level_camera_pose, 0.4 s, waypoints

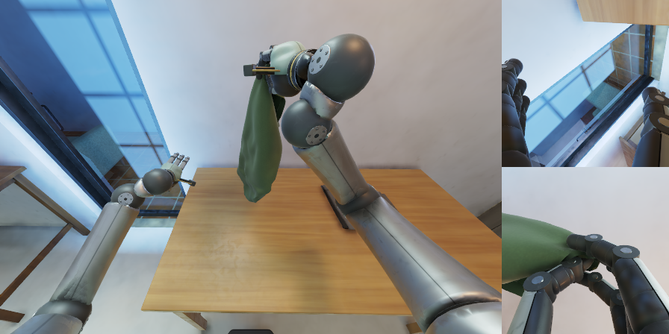R 42 86 465, -31 17 93, -6 -98 16, 0, tips 0 0 142, 23 -9 141, 0 16 151, -23 -10 140. L -318 476 523, -22 57 79, -38 70 -61, 126, tips 0 76 145, 23 -74 147, 0 -74 147, -23 -74 147. Base. Head 0 40. Camera 708, 0 65 76, 100 0 0
R511521366469517593494402516000t500500500i500500500m500500500r500500500 L420619381478557579462570439126t500500500i500500500m500500500r500500500 B500500500 E500500

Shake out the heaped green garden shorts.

Rt500520486i500499499m500473488r500499500
